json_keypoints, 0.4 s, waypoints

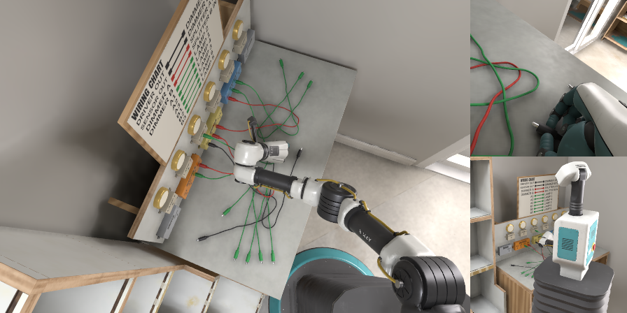R 256 -631 776, 0 -32 -95, -100 1 0, 0, tips 18 34 106, 19 55 108, 7 44 67, -10 40 60, -21 40 54. Base. Camera 339 -236 1985, 5 -29 -96, -100 1 -6
{"arm": {"points": [255.9, -592.6, 889.5, 266.0, -631.4, 776.0, 245.5, -631.2, 775.9], "thumb": [17.8, 34.1, 106.2], "index": [18.6, 55.4, 107.6], "middle": [6.5, 43.7, 66.7], "ring": [-9.6, 39.8, 59.5], "little": [-21.0, 39.5, 54.1]}, "base": [0.0, 0.0, 0.000]}

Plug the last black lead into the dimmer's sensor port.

{"arm": {"points": [255.8, -593.2, 897.4, 265.6, -632.1, 783.8, 245.6, -631.9, 783.8], "thumb": [18.8, 45.1, 100.2], "index": [20.6, 44.4, 101.6], "middle": [6.6, 44.7, 62.9], "ring": [-9.5, 41.0, 56.4], "little": [-21.1, 40.8, 51.4]}, "base": [0.0, 0.1, 0.000]}
